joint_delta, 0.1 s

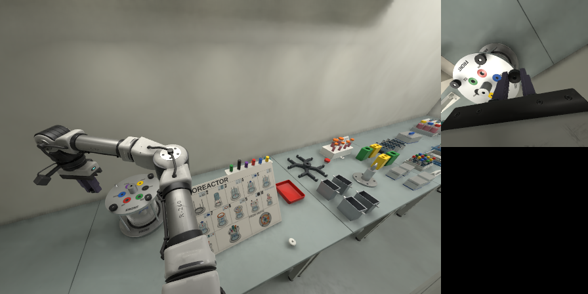R joints 8 99 -85 73 -83 97 -90, 774 297 253, 0 -1 -100, 41 91 -1, 24. Torso joints 690. Base. Camera 253 -30 700, 78 -28 -56, -34 -94 0

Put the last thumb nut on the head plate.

R500501500502500500503476 B541473500
